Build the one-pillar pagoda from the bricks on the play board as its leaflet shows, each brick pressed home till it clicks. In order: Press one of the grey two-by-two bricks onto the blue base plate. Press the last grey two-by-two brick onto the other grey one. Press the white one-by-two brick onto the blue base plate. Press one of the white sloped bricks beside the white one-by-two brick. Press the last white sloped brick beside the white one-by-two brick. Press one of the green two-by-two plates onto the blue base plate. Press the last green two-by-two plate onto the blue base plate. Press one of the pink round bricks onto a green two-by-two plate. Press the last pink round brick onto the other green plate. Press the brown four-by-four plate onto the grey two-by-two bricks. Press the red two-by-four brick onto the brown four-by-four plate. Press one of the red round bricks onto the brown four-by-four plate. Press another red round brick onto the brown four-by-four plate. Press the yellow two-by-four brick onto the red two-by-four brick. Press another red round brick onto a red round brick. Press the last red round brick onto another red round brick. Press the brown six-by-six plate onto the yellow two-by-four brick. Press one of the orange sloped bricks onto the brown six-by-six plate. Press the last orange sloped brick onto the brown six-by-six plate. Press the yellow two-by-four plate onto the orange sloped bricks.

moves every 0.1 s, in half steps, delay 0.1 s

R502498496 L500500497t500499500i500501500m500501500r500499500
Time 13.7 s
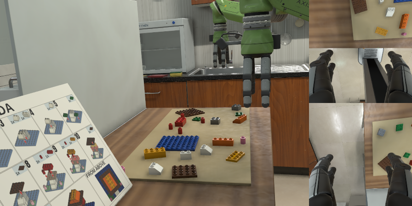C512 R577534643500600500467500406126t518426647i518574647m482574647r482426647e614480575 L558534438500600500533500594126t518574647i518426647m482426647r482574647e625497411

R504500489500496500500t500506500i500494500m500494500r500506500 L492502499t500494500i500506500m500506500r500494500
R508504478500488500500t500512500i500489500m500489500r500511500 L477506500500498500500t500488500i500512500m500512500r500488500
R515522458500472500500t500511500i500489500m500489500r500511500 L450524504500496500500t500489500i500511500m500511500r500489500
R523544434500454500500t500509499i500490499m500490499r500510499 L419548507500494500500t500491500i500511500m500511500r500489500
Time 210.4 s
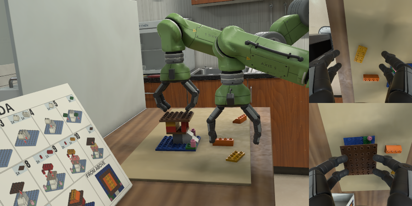C512 R516554512500600500592500461055t519464637i518536637m482537636r482463637e590512517 L550568468501600500405501531099t519558647i518442647m482443647r482558647e611522424

R542498564500554500500t500499500
R552502576500564500500 L502498503
R561508582499568498500 L503498513
R567514583499570498500 L502496526498502501500
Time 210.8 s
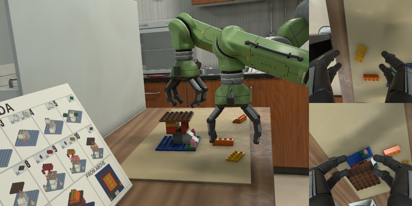C512 R526555526499600500569500427056t519464637i518536637m482537636r482463637e600517523 L550568469500600500405500531099t519558647i518442647m482443647r482558647e611522424

R573522585502574499500e563518522 L502498549500504500500
R582526586502576499500e568516519 L501502573
R591528584500578497500 L501508596501502502500
R597530582500580497500 L502514607
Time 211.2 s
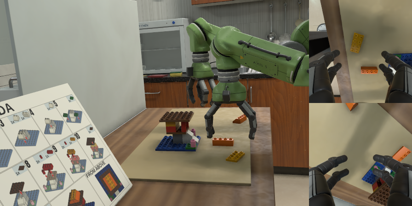C512 R544560545500600500518500402056t519464637i518536637m482537636r482463637e615522527 L550569484500600499406500533099t519558647i518442647m482443647r482558647e603522431

R601530578502582499500 L502514600501498502500
R604530572502580499500 L501514583
R595526558502572499500 L501512557503498500500
R580524544502562499500 L502510532503498500500
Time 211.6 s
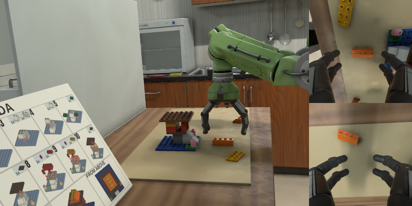C512 R567567562499600500455499411056t519464637i518536637m482537636r482463637e630527526 L550572503500600499405500532099t519558647i518442647m482443647r482558647e596523442

R555522528500544497500 L501506512
R534518514500526497500
R515510506502510499500
hold
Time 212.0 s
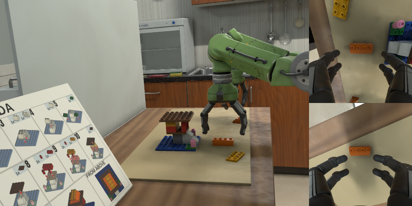C512 R573570565500600500440500420056t519464637i518536637m482537636r482463637e635529524 L550573504500600500405500531099t519558647i518442647m482443647r482558647e595523443

hold
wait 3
R500498497
R499500496
hold
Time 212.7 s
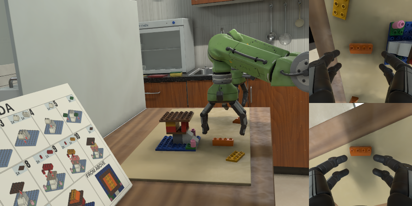C512 R573570565500600500440500420056t519464637i518536637m482537636r482463637e635529524 L550573504500600500405500531099t519558647i518442647m482443647r482558647e595523443

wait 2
Rt500498501i500502501m500501502r500498501
R503498498t500489506i500511506m500510507r500490506
Rt500479509i500524510m500523510r500477510
R502498499t500471508i500529508m500529508r500471508
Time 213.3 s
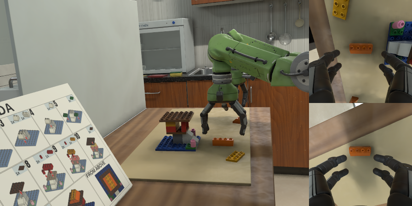C512 R573570565500600500440500420081t519451644i518549644m482549644r482452643e635529524 L550573504500600500405500531099t519558647i518442647m482443647r482558647e595523443

Rt500476503i500524503m500524503r500476503
Ri500514500m500514500r500486500
Rt500494499
Rt499497500r500498500
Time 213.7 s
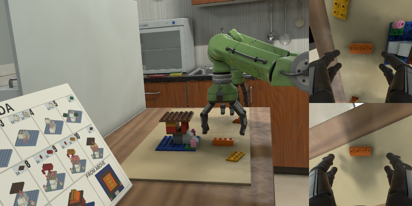C512 R573570565500600500440500420126t519428647i518573647m482573647r482427646e635529524 L550573504500600500405500531099t519558647i518442647m482443647r482558647e595523443

hold
Rt500505500i500498500m500498500r500503500 L500500497t500497500i500501500m500501500r500499500
R502498499t500513500i500492500m500492500r500508500 L500514497t500491500i500506500m500507500r500494500
R502496499i500488500m500488500r500512500 L502530499502498499500t500488500i500510500m500511500r500489500
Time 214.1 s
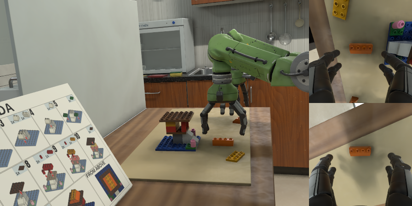C512 R573570565500600500441500420122t518432647i518570647m482570647r482430647e635529524 L550574504500600500405500531094t519554647i518444647m482445647r482556647e595523443

Rt500509500i500489500m500489500r500511500 L500530500i500510500m500511500r500489500
Rt500501501i500498501m500498501r500503501 L500518500500500500500t500495500i500511500m500511500r500489500
Rt500508502i500484502m500484502r500517502 L502506499t500497500i500511500m500511500r500489500
Rt500497499i500497499m500497499r500503499 Lt500496500i500511500m500512500r500489500
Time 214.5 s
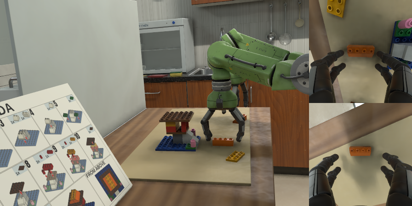C512 R573570565500600500441500420106t518439648i518562648m482562648r482439647e635529524 L550579504500600500405500531073t518545647i518456647m482457647r482544647e595524442

Rt500500498i500500498m500500498 Lt500494500i500512500m500512500r500488500
Rt500499499i500502499m500502499r500498499 Lt500492500i500512500m500512500r500488500
Rt500514501i500481500m500481500r500518500 Lt500497500i500500499m500513500r500487500
Rt500502500i500501500m500501500r500498500 Lt500501499m500513499r500487499
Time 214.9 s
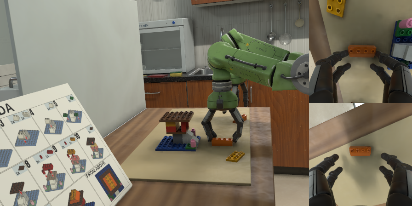C512 R573570565500600500441500420098t518441647i518556647m482556647r482445647e635529524 L550579504500600500405500531060t518541647i518465648m482471647r482530647e595524442

L500498497t500490498i500517496m500512496r500488496
L502494499t500478496i500534490m500523490r500476490
Ri500504499m500504499 L502484499t500467491i500546481m500532481r500468481
L502474499i500544482m500524486r500475486
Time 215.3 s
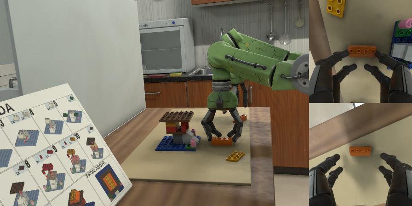C512 R573570565500600500441500420098t518443647i518557647m482557647r482443647e635529524 L550578504500600500405500531057t518540646i518467646m482493640r482508641e595524442

L500458497t500464489i500547480m500519490r500481490
L500444500m500518491r500482491
L492434503t500465490
L479430506499498498500
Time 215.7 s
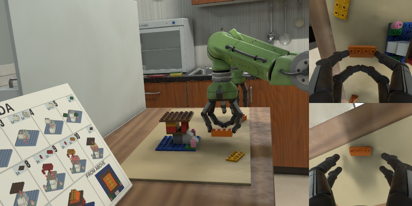C512 R573570565500600500441500420099t518443647i518558647m482558647r482442647e635529524 L549568504500600501405500531056t519539646i518467646m482495640r482505640e594521444

L458424515499496498500
L436420525500496500500
L413434532498496501500
L401460536498494501500
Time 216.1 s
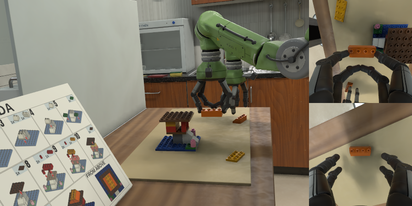C512 R573570565500600500440500420099t518443647i518558647m482558647r482442647e635529524 L538551509500600500404500528056t518539646i518466646m482495640r482505640e583511454

L407484534
L421504528501498502500
L446516519
L469518512
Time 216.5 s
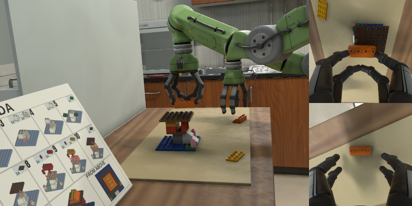C512 R573570565500600500441500420099t518443647i518558647m482558647r482442647e635529524 L518550516501600499403501526056t518539646i518466646m482495640r482505640e571506463

L487512503
hold
hold
hold
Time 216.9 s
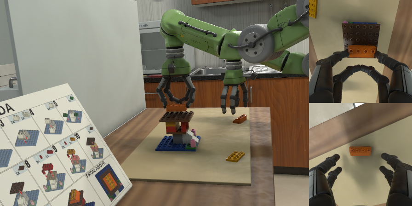C512 R573570565500600500441500420099t518443647i518558647m482558647r482442647e635529523 L516552517500600500403500526056t519539646i518466646m482495640r482505640e570506464

L502504496
L504506492500498500500
L504508492
L502506496
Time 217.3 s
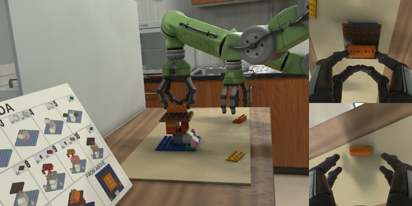C512 R573570565500600500441500420099t518443647i518558647m482558647r482442647e635529524 L516553516500600500403500525056t518539646i518466646m482495640r482505640e570507463

L503506498
L502506499
hold
hold
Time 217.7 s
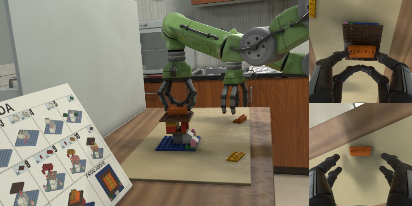C512 R573570565500600500441500420099t518443647i518558647m482558647r482442647e635529524 L516554516500600500403500525056t519539646i518466646m482495640r482505640e570507463

L503510498
L505520496
L505528494499500498500
L505536494498500497500
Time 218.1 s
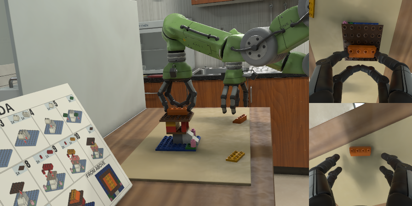C512 R574570565500600500440500420099t518443647i518558647m482558647r482442647e635529524 L516555516499600499403499525056t519539646i518467646m482495640r482505640e570508463

hold
hold
L505516494
L504504495503498498500
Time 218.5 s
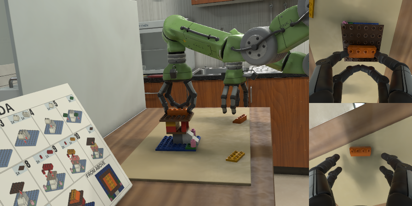C512 R574570565500600500441500420099t518443647i518558647m482558647r482442647e635529524 L516556516499600498403500525056t519539646i518467646m482495640r482505640e570507464

L504502495
hold
hold
R502508499500502500500 L504502495t500473494i500537487m500514492r500486492
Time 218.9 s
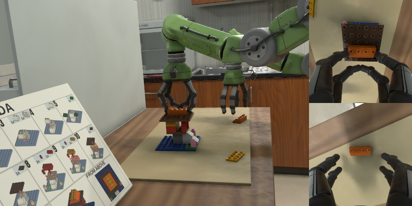C512 R573570565500600500440500420099t518443647i518558647m482558647r482442647e635529524 L516555516499600500403500525056t518539646i518467646m482495640r482505640e571508463

R499520498500504500500 L502502496t500491499i500513498m500505498r500495498
R499528498 Lt500501500i500499500m500499500r500501500
R502528499 L502500496i500499500m500499500r500501500
R502522499 L502496496t500501500i500499500m500499500r500501500
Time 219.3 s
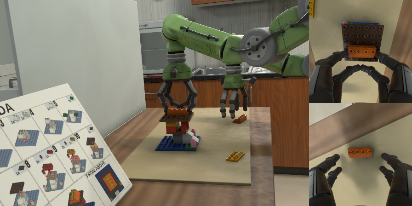C512 R573576565500600500439500421099t518443647i518558647m482558647r482442647e635530523 L517555516500600500403500524061t518542646i518465646m482493641r482507641e570508463

R500516497501500502500 L503492498t500501500i500498500m500498500r500502500
R502508496 Lt500504500i500495500m500492502r500508502
Lt500511500i500490500m500476504r500523504
Li500492500m500470505r500530505
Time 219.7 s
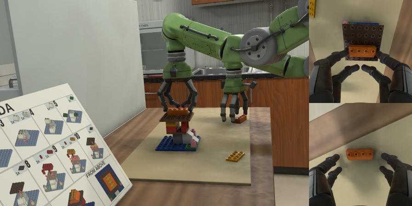C512 R573578565500600500439500421099t518443647i518558647m482558647r482442647e636530523 L517554516500600500403500524071t518547646i518459647m482484643r482517643e571508463

L500498497t500504500i500497500m500474503r500526503
Rt500502500i500499500m500499500 Lt500498500m500484501
Rt500509500i500494500m500494500r500506500 L500492497t500495500r500507500
R502500499t500513500i500488500m500488500r500511500 L502480499t500495500r500504500
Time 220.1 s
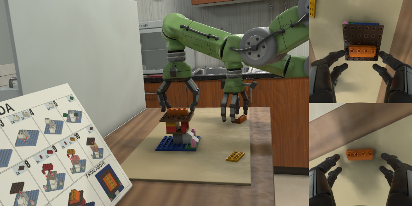C512 R573578565500600500439500421094t518446647i518556647m482556647r482443647e636530523 L517554516500600500403500524077t518550646i518456647m482458646r482542646e570507463

R502500499t500510500i500488500m500488500r500512500 L507474492500502500500t500495500m500498501
R502500499i500488500m500488500r500512500 L515472483500504500500t500496500
Rt500502500i500488500m500488500r500512500 L529478465500508500500
Rt500503500i500488500m500488500r500512500 L544486446500512500500
